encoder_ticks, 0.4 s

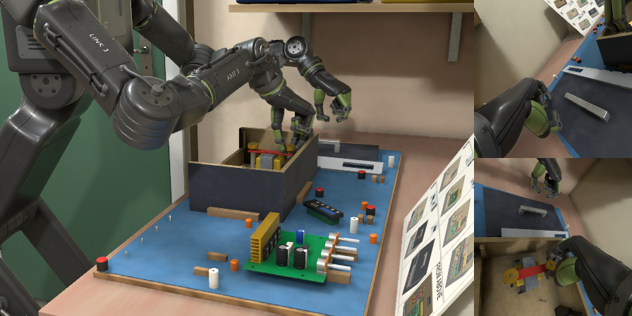R joints 47 24 -62 103 36 -71 29, 477 0 91, 0 1 -100, 80 60 0, 16, tips 15 30 125, 24 61 125, 6 61 125, -10 41 58, -22 41 52. L joints 34 37 -26 82 66 -59 -29, 582 240 86, 13 -12 -98, -75 63 -17, 11, tips 18 -28 106, 18 -66 108, 6 -43 74, -10 -40 66, -22 -39 60. Torso joints 443. Base. Camera 501 -1087 390, -12 95 -29, 99 12 -1
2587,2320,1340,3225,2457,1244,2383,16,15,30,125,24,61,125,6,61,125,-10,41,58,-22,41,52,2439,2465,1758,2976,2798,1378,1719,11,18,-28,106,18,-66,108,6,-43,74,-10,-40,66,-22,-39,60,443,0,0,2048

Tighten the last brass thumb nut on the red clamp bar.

2600,2330,1335,3210,2519,1279,2298,20,15,28,125,24,65,125,7,65,126,-10,41,58,-22,41,53,2439,2465,1758,2976,2798,1378,1719,11,18,-28,106,18,-66,108,6,-43,75,-10,-40,66,-21,-39,60,443,0,0,2048
